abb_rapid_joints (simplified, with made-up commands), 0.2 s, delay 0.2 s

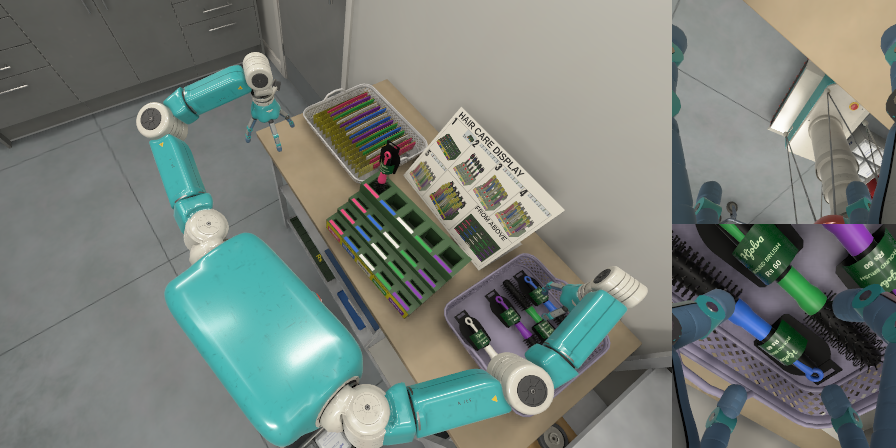R joints 85 55 -48 40 73 -101 -76, 620 -475 121, 8 -1 -100, 25 97 1, 76, tips 0 -45 123, 44 0 123, 0 45 123, -44 0 123. L joints 78 96 -49 101 -71 107 12, 401 457 201, 0 -1 -100, 96 -30 1, 126, tips 0 73 123, 73 0 123, 0 -73 123, -73 0 123. Torso joints 324. Base. Camera 23 -188 981, 34 31 -89, 72 -69 4
T_ROB_R: MoveAbsJ [84.7,55.1,-47.9,39.5,73.2,-101.4,-75.7], v10, fine, tool0;
T_ROB_R: g_MoveTo 75.9;
T_ROB_R: Set_thumb [0.0,-44.7,123.1];
T_ROB_R: Set_index [44.4,0.0,123.0];
T_ROB_R: Set_middle [0.0,44.6,123.1];
T_ROB_R: Set_ring [-44.3,0.0,123.0];
T_ROB_L: MoveAbsJ [78.0,96.1,-48.5,101.0,-71.3,107.5,11.7], v10, fine, tool0;
T_ROB_L: g_MoveTo 126.1;
T_ROB_L: Set_thumb [0.0,72.7,123.1];
T_ROB_L: Set_index [72.8,0.0,123.1];
T_ROB_L: Set_middle [0.0,-72.8,123.1];
T_ROB_L: Set_ring [-72.8,0.0,123.1];
Set_torso [324.2];
Set_base [0.0,0.0,0.0];

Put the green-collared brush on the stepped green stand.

T_ROB_R: MoveAbsJ [86.5,53.3,-49.5,34.7,73.8,-104.1,-119.7], v100, fine, tool0;
T_ROB_R: g_MoveTo 76.4;
T_ROB_R: Set_thumb [0.0,-45.0,123.2];
T_ROB_R: Set_index [44.7,0.0,123.0];
T_ROB_R: Set_middle [0.0,44.9,123.1];
T_ROB_R: Set_ring [-45.1,0.0,123.0];
Set_base [-0.1,0.0,0.0];
